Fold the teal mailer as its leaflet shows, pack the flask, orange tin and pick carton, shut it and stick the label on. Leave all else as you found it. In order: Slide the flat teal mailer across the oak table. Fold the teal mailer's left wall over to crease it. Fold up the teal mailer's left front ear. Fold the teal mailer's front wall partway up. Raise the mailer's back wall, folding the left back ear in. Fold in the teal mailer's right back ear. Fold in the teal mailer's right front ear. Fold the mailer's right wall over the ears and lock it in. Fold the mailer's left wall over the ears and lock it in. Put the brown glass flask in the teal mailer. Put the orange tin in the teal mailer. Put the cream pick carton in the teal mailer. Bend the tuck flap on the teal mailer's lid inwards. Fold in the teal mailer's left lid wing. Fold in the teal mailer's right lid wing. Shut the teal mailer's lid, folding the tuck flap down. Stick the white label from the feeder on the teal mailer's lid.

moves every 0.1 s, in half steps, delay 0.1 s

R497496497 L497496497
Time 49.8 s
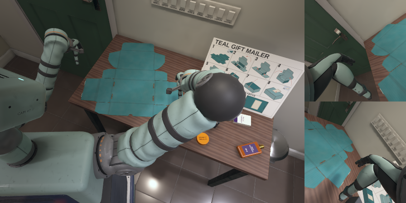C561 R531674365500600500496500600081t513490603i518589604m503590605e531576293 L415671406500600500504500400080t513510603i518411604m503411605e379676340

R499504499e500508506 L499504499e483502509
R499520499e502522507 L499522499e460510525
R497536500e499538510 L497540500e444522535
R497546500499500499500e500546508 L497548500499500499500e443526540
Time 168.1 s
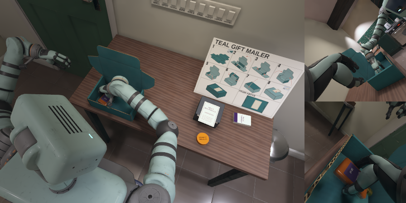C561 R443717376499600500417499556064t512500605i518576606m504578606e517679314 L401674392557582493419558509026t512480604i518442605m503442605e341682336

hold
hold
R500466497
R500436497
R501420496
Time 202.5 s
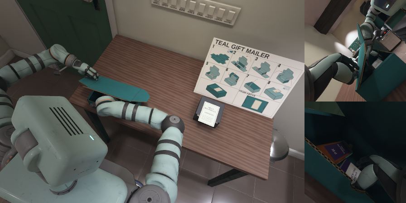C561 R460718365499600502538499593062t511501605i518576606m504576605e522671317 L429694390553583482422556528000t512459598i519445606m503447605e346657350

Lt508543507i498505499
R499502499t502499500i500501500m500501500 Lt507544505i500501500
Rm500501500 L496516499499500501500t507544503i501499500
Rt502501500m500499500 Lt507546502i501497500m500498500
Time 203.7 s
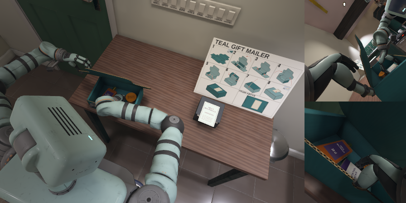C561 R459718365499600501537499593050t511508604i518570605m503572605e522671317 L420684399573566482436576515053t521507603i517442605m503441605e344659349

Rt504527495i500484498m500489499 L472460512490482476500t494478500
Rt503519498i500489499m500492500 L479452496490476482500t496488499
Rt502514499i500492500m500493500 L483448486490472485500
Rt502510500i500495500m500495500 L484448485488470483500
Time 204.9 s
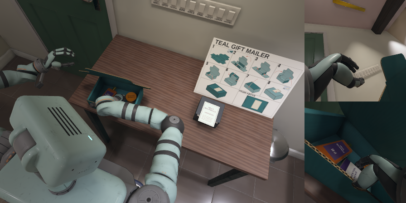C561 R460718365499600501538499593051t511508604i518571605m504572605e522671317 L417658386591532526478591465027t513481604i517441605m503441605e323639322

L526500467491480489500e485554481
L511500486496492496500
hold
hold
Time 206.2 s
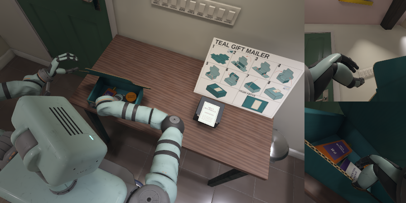C561 R460718365499600501538499593051t511507604i518571605m504572605e521671316 L420658382590529533486590460027t513481604i517441605m503441605e320653317

L500498497e504594479
Le508580483
Le511562488
Rt501503500 Le510542493
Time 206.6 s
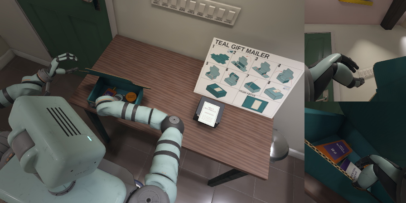C561 R459718365499600501538499593051t511508604i518571605m504572605e522671317 L420658381590529533486590459027t513481604i517441605m503441605e321671313

hold
hold
hold
R501522496t501502500i500499500m500498500 L508492494486498506500
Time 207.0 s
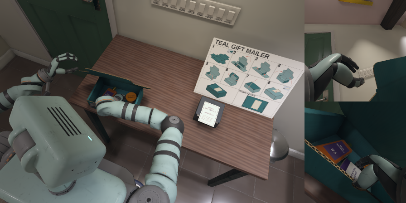C561 R459718365499600501538499593051t511508604i518571605m504572605e522671317 L420658381590529533486590459027t513481604i517441605m503441605e322673312

R501524496t500501500i500499500m500499500 L515486487472496512500
Rt500499500i500501500m500501500 L517484483466496512500e525560499
Rt500498500i500502500m500502500 L517486483465496514500e527548512
Rt500497500i500503500m500503500 L515486484466494515500e518514525
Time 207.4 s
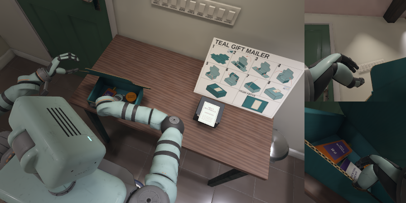C561 R459718365499600502538499593052t511507603i518571605m504572604e521671316 L422656379587539529482581444027t513481604i517441605m503441605e325681312

Rt500496500i500504500m500503500 L517486485466494515500
Rt501492501i500507500m500506501 L524490487471494513500
Rt502491501i500509500m500507501 L534496488473496511500t500498500i500502500m500502500
Rt502490501i500509500m500507501 L542504491482498507500t500497500m501501500
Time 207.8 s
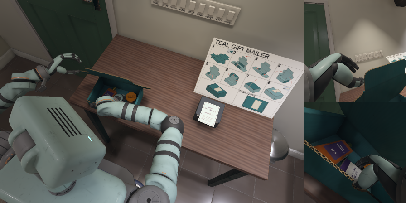C561 R459718365499600502538499593055t511507603i518575605m504575604e522671317 L426654375581556520477561424026t513481604i517442605m503441605e328678321

Rt502489501i500503500m500507501 L545510493490500504500t501488497i500507498m501504499
Rt503488500i500498500m500508501 L535514498496500502500t500497500i500503500m500504500
Rt503487500m500507501 L525514499t500497500i500503500m500504500
Rt503486499m500507501 L516508498i500501501m500504500
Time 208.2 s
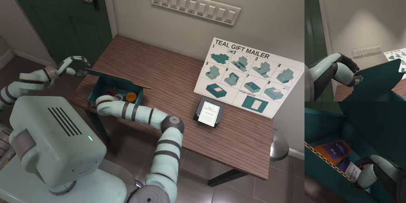C561 R460718365499600501538500593059t512507604i518579605m504578605e522671317 L435657374579559517476555420015t513474604i517446604m504445605e333679328

Rt503485499 L507502498t500498501i500503501m500504501
Rt503484499 L503500500t500497500i500503500m500504500
Rt503483498 L503496506501500499500t500496500i500505500m500505500
Rt504482498 L511484538513500495500t500496500i500505500m500506500
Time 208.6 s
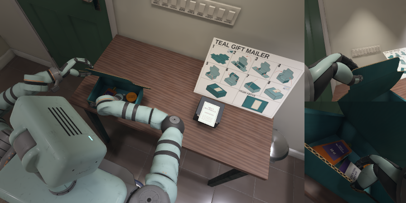C561 R460718366499600501538500593061t512506606i518578605m504581605e522671317 L436658374579559517476555420010t513473604i517449605m504450605e334680329

Rt502489498i500499500m500502500 L521474567525500494500t500496500i500505500m500505500
Rt500506500i500493501m500497501 L521482567532500492500t499496500i500505500m500505500
Rt500522499i499486500m500492500 L517494552535500489500t499498500i500505500m500502500
Rt502537496i499478498m500487500 L512502539536498488500t501487495i499510496m500504498
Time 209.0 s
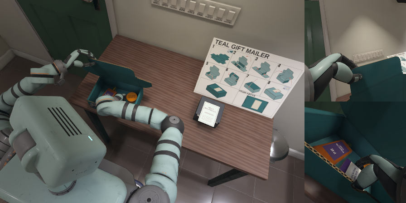C561 R460718365499600501538499593069t513498605i518576605m503582605e521671317 L440654387582550527479570432003t514470605i518452606m504456606e341686333

Rt502539495i499478498m500486500 L511512532536498488500t502475488i499520490m500507495
Rt502532495m500489500 L508520524536500488500t503467481i498524486m501510494
Rt502524496i500486498 L506526517538500489500t502470482i499522487m501508495
Rt501517498i500490499m500497500 L505530513538498489500i499523487m502509495
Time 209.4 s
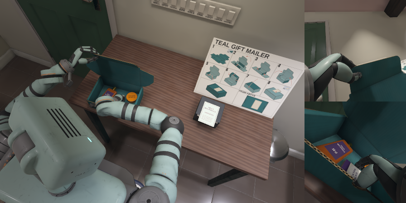C561 R459718364498600501537500593050t512507605i517568605m503571605e521671317 L442656392586534538486588454000t515465603i517455605m502459604e346696330

Rt501513499i500493499m500499500 L504534510535498489500t501473484m502510494
Rt501510500i500495500m500500501 L503538508535500489500t500474485i498524486
Rt501508500i500497500m500501501 L502542507537500491500
Rt501507500i500498500m500502501 L503548506537500491500
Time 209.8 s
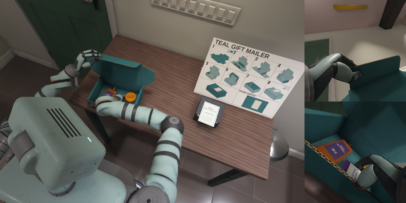C561 R459718365498600501538500593051t512505604i518567605m503570604e521671317 L442662394588514546494598480000t515464603i518455605m504456605e350702326

Rt501506500 L502550507535500489500i498523487m500514492
Rt501505500i500499500m500503501 L503548508531500491500
Rt500504500 L503544508524500492500t503471484i498520489
L502530507514500497500
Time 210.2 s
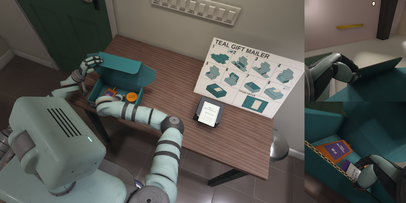C561 R459718365499600501538500593051t512504604i518567605m504569604e521671317 L443670395588495547502600506000t512466604i518458604m505454606e357706326

Ri500500501 L500512500t505470483i498518490m500518490
Rm500504501 L491494478489504506500t506469482i498519489m499515492
Rt500503500 L482474455479510508500t505476488i498515492m500512494
L473464450473514508500t502491497i499505498m500504499
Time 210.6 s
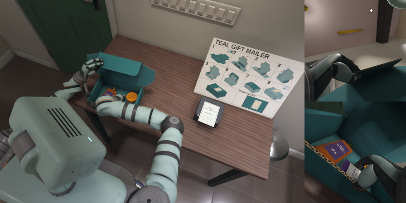C561 R459718365499600502538499593052t512504604i518567605m504570605e521671317 L442670392589496545502600506000t512466604i518458604m505453606e352705324

L468460458472514509500t499500500i500499500m500498501
Ri500501500 L447466480478512506500t498501500i500499500m500497501
L429474502486508503500t500495499i500503499m498503498
L435480521494510506500t503481493i499512495m498509496
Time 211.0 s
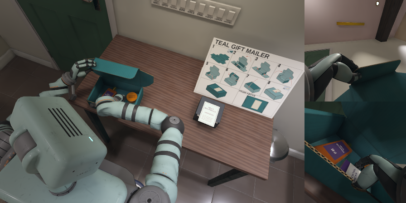C561 R459718365499600502538499593052t512504604i518567605m504570605e521671317 L433663385593508536496599488002t512468604i518455605m505453606e337694320

L451486534500516511500t505470484i498519490m499512493
L477490542503522517500t505470482i498520489m501511494
L497492544503526520500i497519489
L502494544503530523500t506476485m502508496
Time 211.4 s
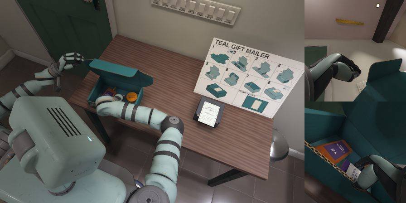C561 R459718365499600501538499593052t512504604i518567605m504571604e522671317 L424661392596517523485598490000t511457601i517461603m502459603e332675329

L504494542503530525500
L504492542503528525500
L505492544502530524500t505483489i498513493
L505494544502530524500t503490494i500508497m502505498
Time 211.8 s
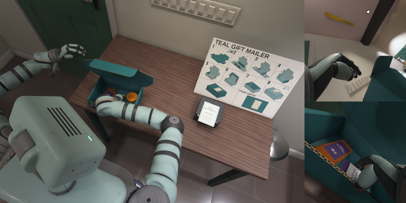C561 R459718365499600501538499593052t512504604i518567605m504570604e522671317 L425660401594533502467594498000t511453599i517463602m502459603e339663343

L507496542503528523500t502497498i500503500m502502499
L506512534505524521500t501504501i502499502m501500500
L506536522503518520500t500508502i504494503m501499500
L506566508502510516500t499508503
